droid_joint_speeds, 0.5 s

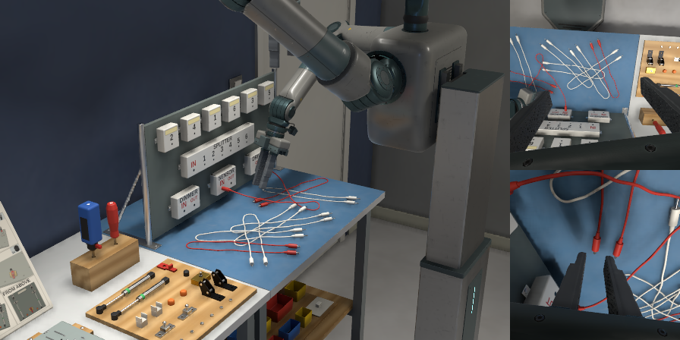R joints 86 23 -123 104 -112 38 -158, 562 -17 966, 12 34 -93, -94 34 0, 26. L joints 152 48 -106 131 141 -89 90, 327 212 1469, 0 0 -100, -23 97 0, 128. Torso joints 922. Base. Camera -656 1761 1909, 53 -76 -38, -82 -57 -1

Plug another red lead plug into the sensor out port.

[-0.12, -0.06, -0.07, -0.16, -0.06, -0.11, -0.03, 0.79, 0.00, 0.00, 0.00, 0.00, 0.00, 0.00, 0.00, 0.00, 0.000, 0.000, 0.000, 0.000]
